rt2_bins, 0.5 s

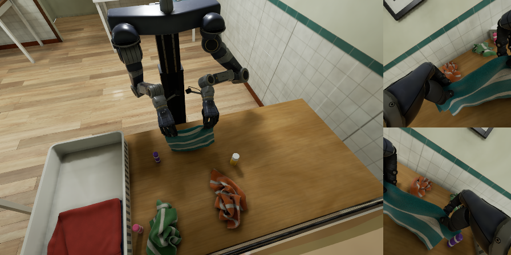R 415 -81 1005, 32 17 -93, 94 0 33, 6, tips 18 29 125, 21 50 125, 8 50 127, -13 47 122, -28 49 109. L 415 87 1005, 32 -17 -93, -94 0 -33, 5, tips 15 -29 124, 21 -49 125, 2 -48 126, -13 -48 122, -28 -49 109. Base. Camera 922 -120 1733, -58 15 -80, 26 97 -1

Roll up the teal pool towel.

0 128 128 136 128 125 128 255 128 128 128 128 128 128 128 128 128 128 128 128 128 128 128 128 128 136 128 126 128 254 128 128 128 128 128 128 128 128 128 128 128 128 128 128 128 128 128 128
